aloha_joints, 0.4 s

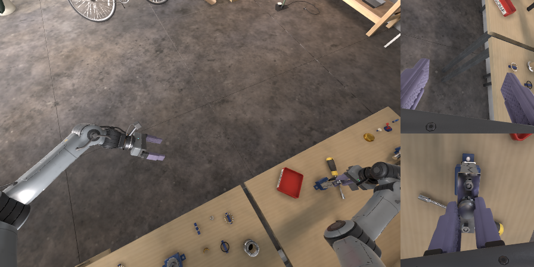R joints 10 27 60 57 -45 -83 34, 300 -701 150, 0 0 -100, 79 61 0, 21. L joints 42 50 -63 83 -57 24 -133, 461 170 260, -4 -80 -59, -89 -24 38, 94. Torso joints 712. Base. Camera 219 -3 972, 40 -2 -92, -4 -100 0
[0.738, 0.868, -1.096, 1.448, -0.987, 0.422, -2.320, 1.00, 0.167, 0.472, 1.042, 0.997, -0.787, -1.449, 0.599, 0.23, 0.712, 0.000, 0.000, 0.000]

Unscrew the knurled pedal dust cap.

[0.739, 0.869, -1.096, 1.448, -0.988, 0.422, -2.320, 1.00, 0.129, 0.626, 0.883, 0.855, -1.133, -1.264, 0.143, 0.00, 0.712, 0.000, 0.000, 0.000]
